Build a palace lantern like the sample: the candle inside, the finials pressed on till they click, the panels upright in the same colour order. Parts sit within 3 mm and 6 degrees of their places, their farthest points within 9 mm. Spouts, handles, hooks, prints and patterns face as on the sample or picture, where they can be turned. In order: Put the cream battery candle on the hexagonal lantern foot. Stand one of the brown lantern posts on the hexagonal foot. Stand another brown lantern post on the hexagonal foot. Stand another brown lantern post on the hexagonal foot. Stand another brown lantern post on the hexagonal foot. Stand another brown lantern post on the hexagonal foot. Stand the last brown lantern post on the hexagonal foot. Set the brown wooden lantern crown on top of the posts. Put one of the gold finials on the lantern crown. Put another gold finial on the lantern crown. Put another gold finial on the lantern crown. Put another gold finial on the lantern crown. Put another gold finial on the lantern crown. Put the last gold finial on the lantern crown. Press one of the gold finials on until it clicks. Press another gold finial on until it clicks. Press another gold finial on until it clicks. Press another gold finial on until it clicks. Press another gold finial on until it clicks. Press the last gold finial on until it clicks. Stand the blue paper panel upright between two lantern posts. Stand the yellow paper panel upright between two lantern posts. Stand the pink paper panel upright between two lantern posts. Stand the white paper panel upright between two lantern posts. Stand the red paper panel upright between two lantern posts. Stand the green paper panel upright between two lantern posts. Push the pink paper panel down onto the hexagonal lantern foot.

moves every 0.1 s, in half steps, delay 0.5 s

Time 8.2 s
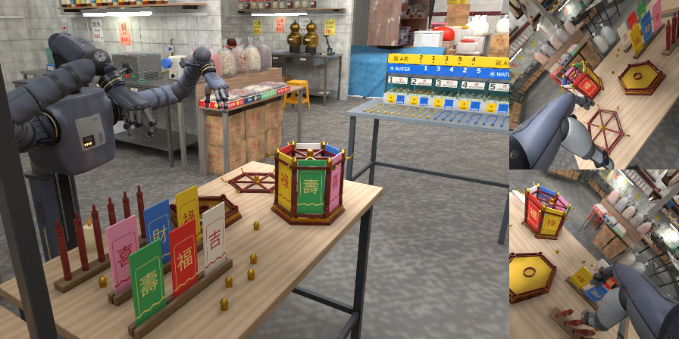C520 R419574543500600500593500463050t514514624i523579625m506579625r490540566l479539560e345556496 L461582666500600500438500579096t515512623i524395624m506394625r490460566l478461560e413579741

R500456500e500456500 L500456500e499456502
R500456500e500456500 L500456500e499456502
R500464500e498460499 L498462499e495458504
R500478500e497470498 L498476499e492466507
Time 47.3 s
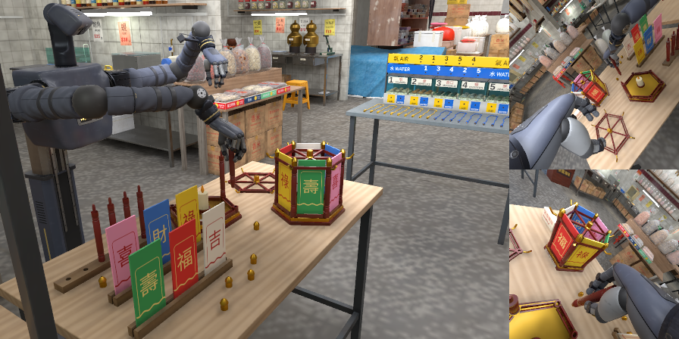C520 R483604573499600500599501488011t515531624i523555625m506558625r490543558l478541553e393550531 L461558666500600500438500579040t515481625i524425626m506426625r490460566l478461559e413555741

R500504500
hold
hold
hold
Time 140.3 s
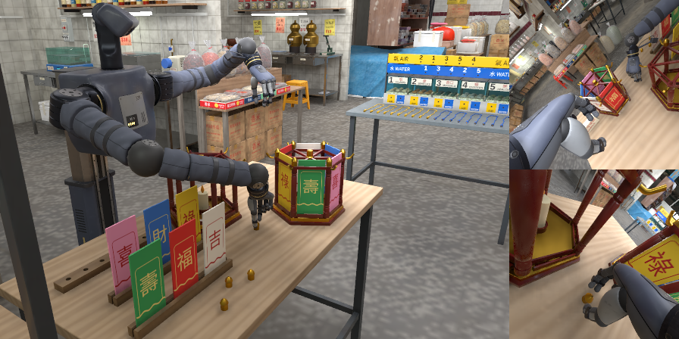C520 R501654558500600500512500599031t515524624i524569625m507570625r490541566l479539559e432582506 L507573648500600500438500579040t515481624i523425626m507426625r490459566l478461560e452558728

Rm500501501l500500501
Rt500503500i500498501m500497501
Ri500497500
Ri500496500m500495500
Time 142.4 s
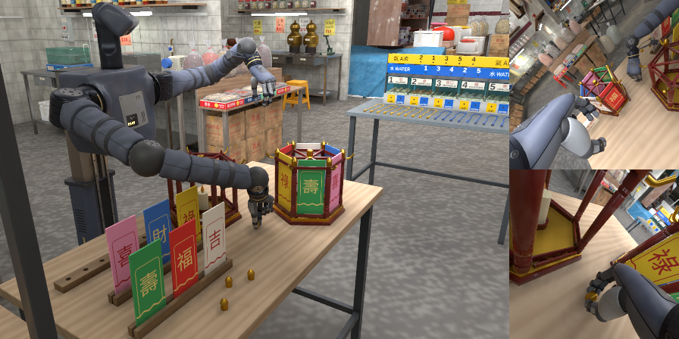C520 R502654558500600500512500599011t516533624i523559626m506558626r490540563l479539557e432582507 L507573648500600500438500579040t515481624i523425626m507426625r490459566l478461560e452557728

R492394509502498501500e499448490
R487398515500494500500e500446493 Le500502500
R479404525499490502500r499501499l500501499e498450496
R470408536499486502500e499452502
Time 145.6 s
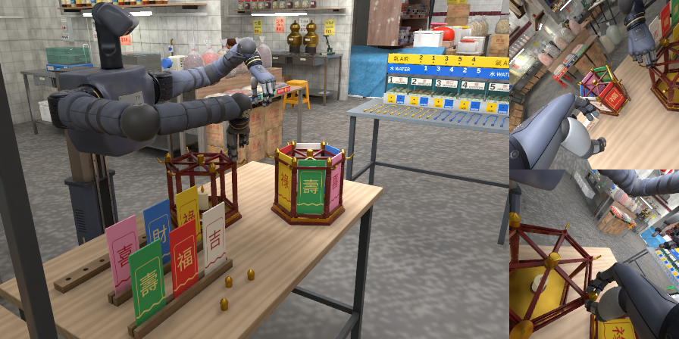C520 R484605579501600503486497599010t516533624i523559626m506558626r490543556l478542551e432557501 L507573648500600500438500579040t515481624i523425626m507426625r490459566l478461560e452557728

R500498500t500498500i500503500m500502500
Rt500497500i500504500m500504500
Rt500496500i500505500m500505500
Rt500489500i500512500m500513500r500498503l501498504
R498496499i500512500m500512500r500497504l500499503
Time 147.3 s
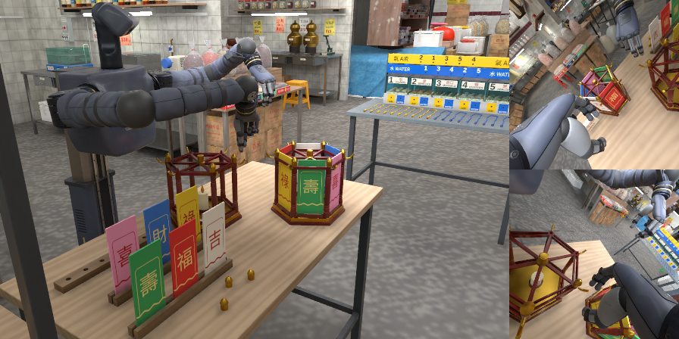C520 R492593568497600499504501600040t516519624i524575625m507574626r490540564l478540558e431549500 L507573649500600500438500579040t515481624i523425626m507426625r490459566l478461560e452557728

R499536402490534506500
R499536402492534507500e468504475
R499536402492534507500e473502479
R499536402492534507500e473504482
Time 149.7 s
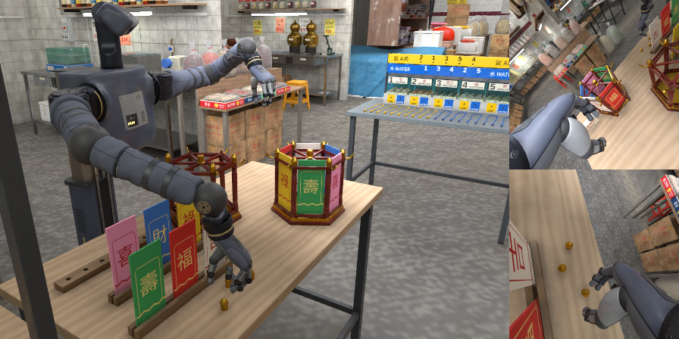C520 R482643460461592495591539512040t515519624i524575625m507574626r490540566l479539559e408565481 L507573648500600500438500579040t515481624i523425626m507426625r490459566l478461560e452557728

R500502500t500504500i500496500m500495500
R503516495i500495500
R505532491t500504500i500495500
R504540493i500499500
R502538497t501506499i500497499m500497499r500500498l500500499e514518512
R500528500t501500500i500499500m500499500r500499500l500499500
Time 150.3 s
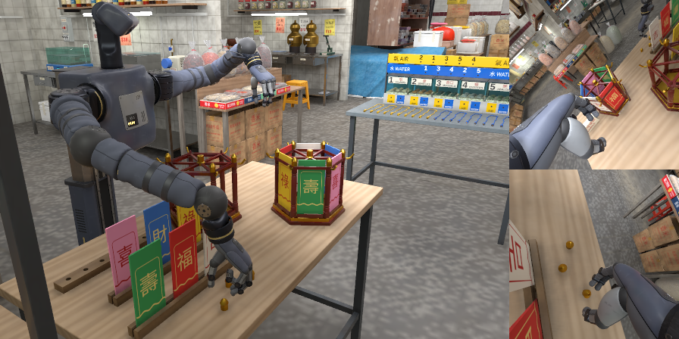C520 R482645460461592494591539513040t515519624i524575625m507574626r490540566l479539559e408566481 L507573648500600500438500579040t515481624i523425626m507426625r490459566l478461560e452557728

R500514500t500504499i500497499m500497499r500500499l500500499
R500506500t500500501i500501500m500499500r500500501l500500501
Rt499499500m500501500
Rt500498501i500501501
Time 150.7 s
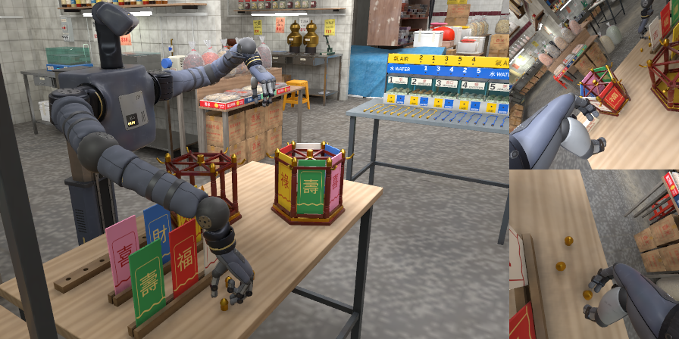C520 R483651459461592494591539513031t515523624i524570625m506569626r490540566l479539559e411571483 L507573648500600500438500579040t515481624i523425626m507426625r490459566l478461560e452557728

hold
Rt500503500i500498500m500496500
Rt500505500i500495500
Rt500505500i500495500m500495500
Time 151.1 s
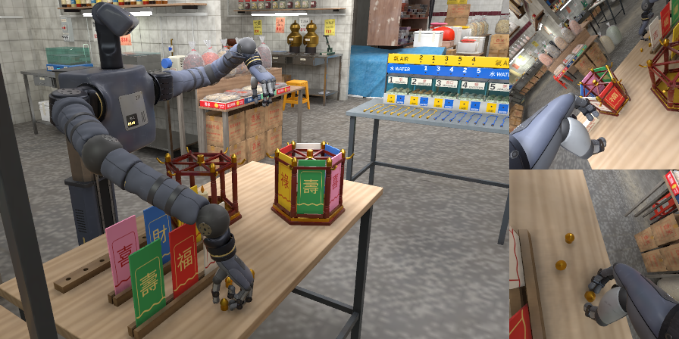C520 R483656459461592494591539513026t515527624i524568625m506567625r490540566l479539559e413573485 L507573648500600500438500579040t515481624i523425626m507426625r490459566l478461560e452557728

Rt500504500i500496500m500495500
Rt500504500i500495500m500495500
Rt500504500i500495500m500495500
Rt500502500i500495500m500495500
Rt500503499i500499499m500499499
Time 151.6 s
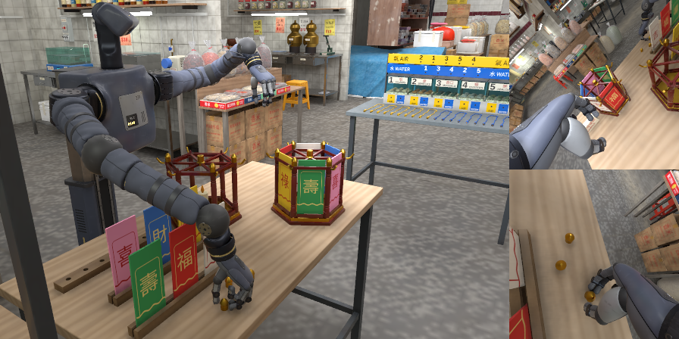C520 R483655459461592494591539513022t515528624i524566625m506565625r490540566l478539560e413573485 L507573648500600500438500579040t515481624i523425626m507426625r490459566l478461560e452557728

Rt501508498i499498499m500498499r500500498l500500499
Rt501513496i499497498m499497497r500500497l501500497
R500496500i499495498m499495497
R500480500i499494498m499494497r500500497l501501497
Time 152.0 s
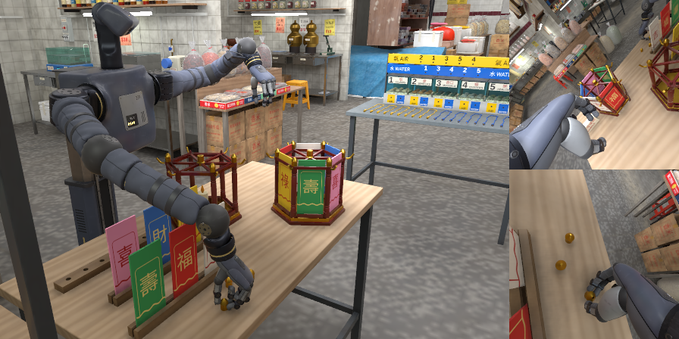C520 R483655459461592494591539513015t515531625i524561626m507561625r490540566l478539560e413573485 L507573648500600500438500579040t515481624i523425626m507426625r490459566l478461560e452557728

R500460500m500494498r500500497l501500498
R500434500l500500498
R499412502r500500497l500500498
R499396502e477438484
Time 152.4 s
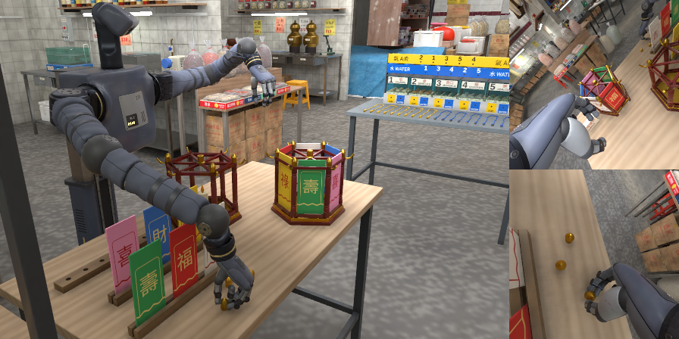C520 R483655459461592494591539513013t515533624i524561625m506560625r490540564l479539558e413573485 L507573648500600500438500579040t515481624i523425626m507426625r490459566l478461560e452557728

R498392503r500501497l500501498e481436489
R495392513
R492396525
R488406549i499493498r500501498l500501498
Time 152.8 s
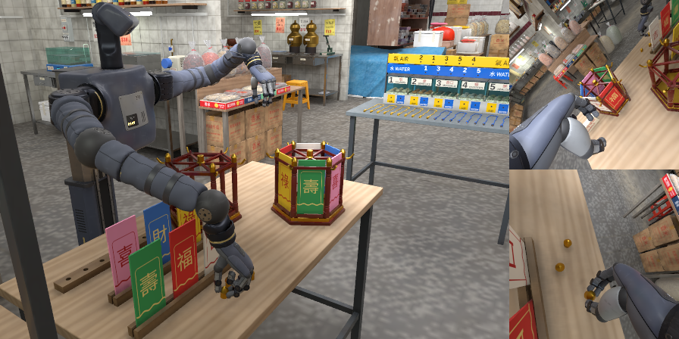C520 R483647458461592494591539513012t515533624i524561625m506560625r490540561l479540555e410568482 L507573648500600500438500579040t515481624i523425626m507426625r490459566l478461560e452557728

R483422569
R478444586e461460491
R475462599r499501499e466466494
R475476603e474474497
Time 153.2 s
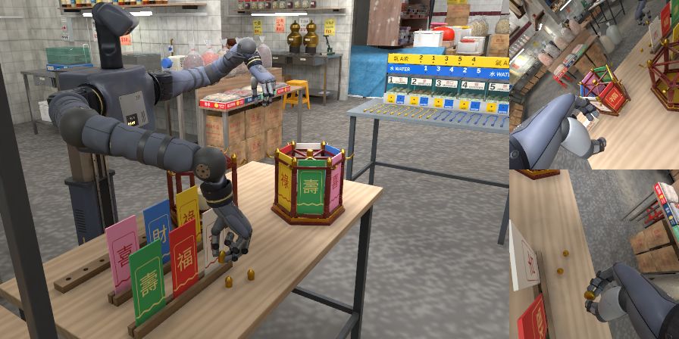C520 R482621461462592494591539513012t515533624i524561625m506560625r490541558l479541553e405554479 L507573648500600500438500579040t515481624i523425626m507426625r490459566l478461560e452557728

R474482605e480480498
R474484605e490480501
R473484607e495478504
R473484607
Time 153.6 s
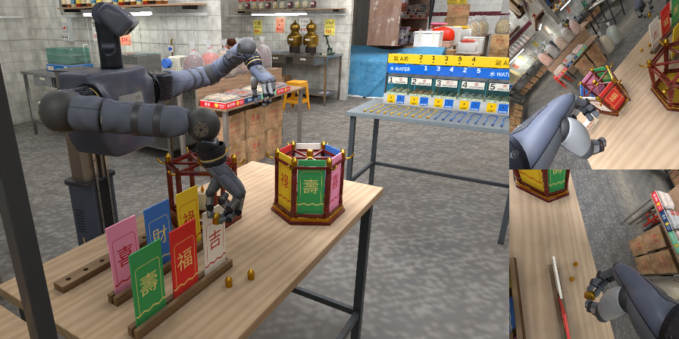C520 R478606477462592494591539512012t515533624i524561625m506560625r490542556l478542551e397545477 L507573648500600500438500579040t515481624i523425626m507426625r490459566l478461560e452557728

R473484607
R474484605
R474484605e522472518
R474482605e529470522
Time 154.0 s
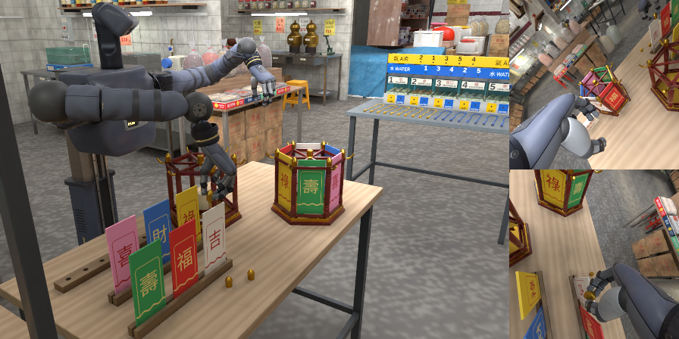C520 R473602497462592494591539512012t515533624i524561625m506560625r490542556l478542551e393540476 L507573648500600500438500579040t515481624i523425626m507426625r490459566l478461560e452557728

R474482605e535468527
R474484605e539466532
R473484607e545466538
R473482607e548466544
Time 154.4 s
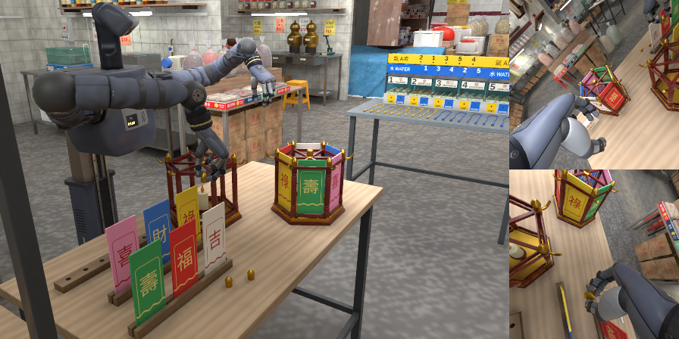C520 R466598523462592494591539512012t515533624i524561625m506560625r490542556l478542551e395535478 L507573648500600500438500579040t515481624i523425626m507426625r490459566l478461560e452557728

R474484605e549464551
R474484605e549464559
R474482605e550464566
R474484605e548464572
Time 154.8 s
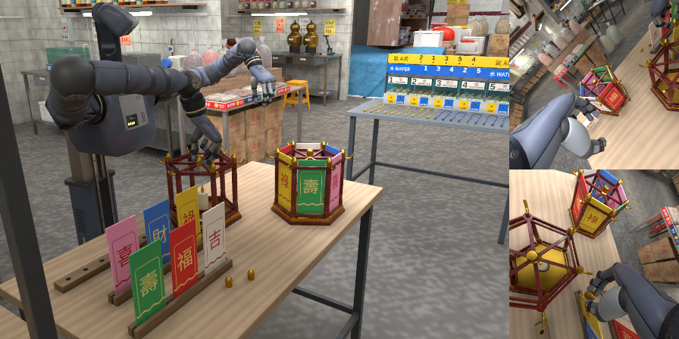C520 R460594546461592494591539513012t515533624i524561625m506560625r490542556l478542551e402528484 L507573648500600500438500579040t515481624i523425626m507426625r490459566l478461560e452557728

R474484605e544466579
R473484607e540468583
R473488602e536472586
R476510590
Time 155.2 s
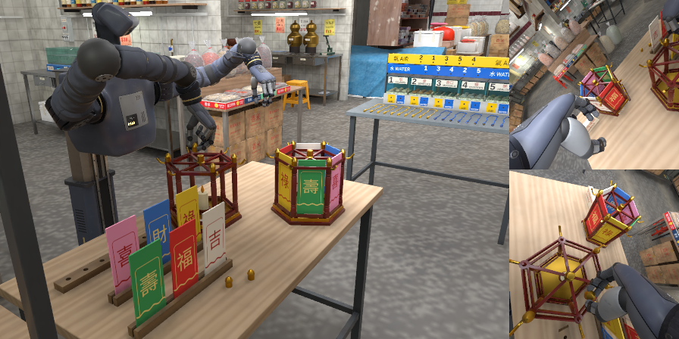C520 R454591570461592494591539513012t515533624i524561625m506560625r490542556l478542551e413520496 L507573648500600500438500579040t515481624i523425626m507426625r490459566l478461560e452557728

R482534571
R491544539
R498542511
R499530497
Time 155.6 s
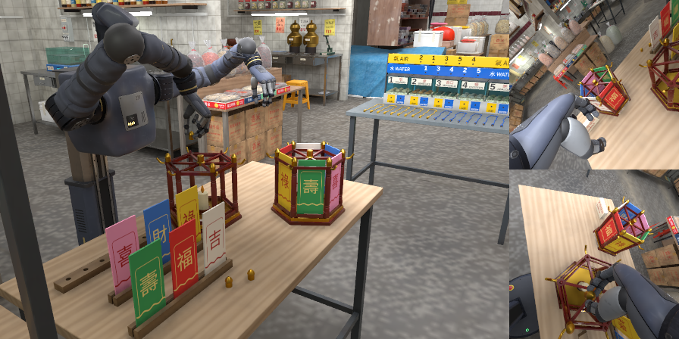C520 R448587593461592494591539513012t515533624i524561625m506560625r490542556l478542551e423512514 L507573648500600500438500579040t515481624i523425626m507426625r490459566l478461560e452557728

R498516496
R498506499
hold
hold
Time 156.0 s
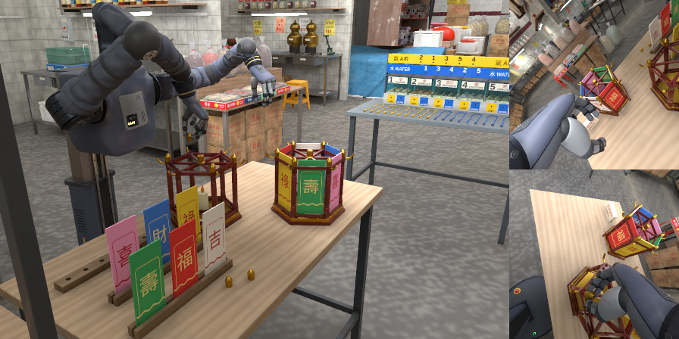C520 R444594606461592494591539513012t515533624i524561625m506560625r490542556l478542551e431511529 L507573649500600500438500579040t515481624i523425626m507426625r490459566l478461560e452557728

hold
hold
hold
R498504499498500496500
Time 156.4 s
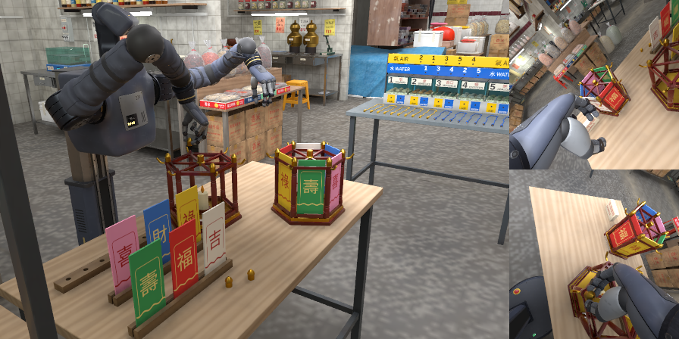C520 R444598606461592494591539513012t515533624i524561625m506560625r490542556l478542551e432513530 L507573648500600500438500579040t515481624i523425626m507426625r490459566l478461560e452557728

R498508499495500493500
R498510499493500492500
R498510499493500492500
R497510498495500493500
R497508498497500494500e505504507
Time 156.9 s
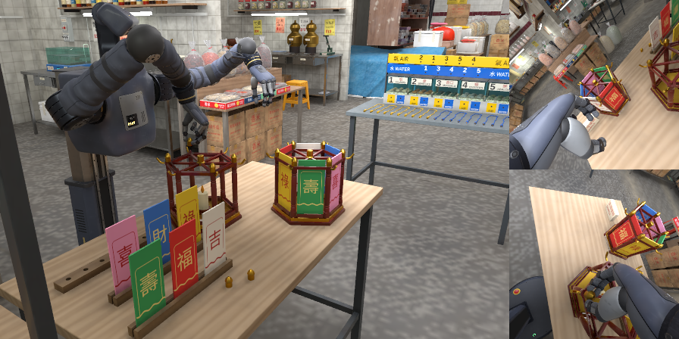C520 R444598606461592494591539513012t515533624i524561625m506560625r490542556l478542551e432513530 L507573648500600500438500579040t515481624i523425626m507426625r490459566l478461560e452557728

R498512499498500496500e512516503
R500516500e514522499
R500516500e514522496
R500512500e513522494
